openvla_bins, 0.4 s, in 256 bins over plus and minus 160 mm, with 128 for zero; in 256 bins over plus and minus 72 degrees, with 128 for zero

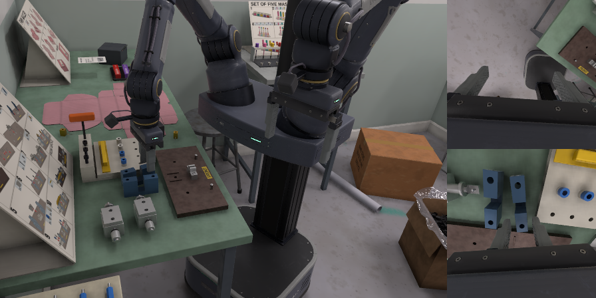R -207 37 1009, -7 85 52, -54 -48 70, 36. L 137 -11 700, -7 85 52, -75 -39 53, 110. Base. Camera 633, 7 -85 -52

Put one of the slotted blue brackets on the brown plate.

127 141 135 128 128 128 82 128 128 128 128 128 128 255 128 128 128
